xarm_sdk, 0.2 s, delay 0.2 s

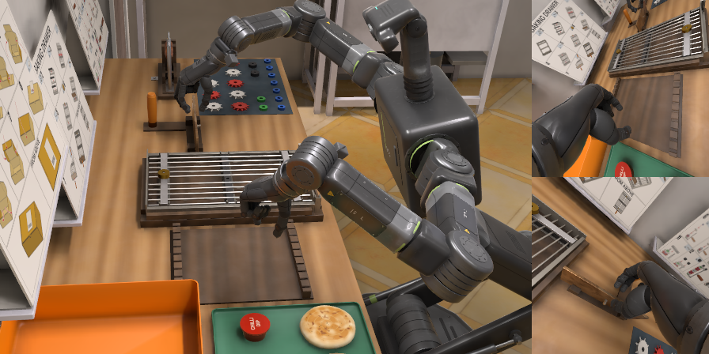R 590 -253 917, 0 -1 -100, 100 1 0, 22, tips 15 29 124, 24 66 125, 6 65 125, -10 40 66, -22 39 60. L 470 342 971, 0 0 -100, -64 77 0, 21, tips 15 -21 124, 15 -72 126, 6 -44 74, -10 -40 66, -21 -39 60. Base. Camera 639 1454 1803, -12 -83 -54, -99 11 5
right.set_servo_cartesian([590.0, -253.4, 917.3, -179.9, 0.3, 90.5])
right.set_gripper_position(193)
right.move_thumb(15.3, 28.6, 124.5)
right.move_index(23.9, 65.5, 125.1)
right.move_middle(6.3, 65.4, 125.2)
right.move_ring(-9.9, 40.4, 66.0)
right.move_little(-21.6, 39.2, 59.8)
left.set_servo_cartesian([470.1, 341.5, 971.4, -179.9, -0.1, -140.1])
left.set_gripper_position(190)
left.move_thumb(15.0, -21.4, 124.1)
left.move_index(14.9, -72.3, 125.6)
left.move_middle(6.5, -43.5, 74.3)
left.move_ring(-9.9, -40.3, 66.0)
left.move_little(-21.1, -38.9, 59.7)
base.move(0.0, 0.0, 0.0)

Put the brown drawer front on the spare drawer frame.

right.set_servo_cartesian([589.3, -253.3, 892.2, -180.2, 0.0, 90.5])
right.move_thumb(15.4, 28.4, 124.5)
right.move_index(23.9, 65.7, 125.2)
right.move_middle(6.2, 65.6, 125.7)
right.move_ring(-9.9, 40.4, 66.1)
right.move_little(-21.4, 39.2, 59.9)
left.set_servo_cartesian([470.0, 341.7, 971.4, -179.9, -0.1, -140.1])
left.set_gripper_position(193)
left.move_thumb(15.3, -20.6, 124.1)
left.move_index(14.8, -72.0, 125.6)
left.move_middle(6.5, -43.8, 74.2)
left.move_ring(-10.0, -40.4, 65.5)
left.move_little(-20.8, -38.8, 59.7)
base.move(0.0, -0.1, 0.0)
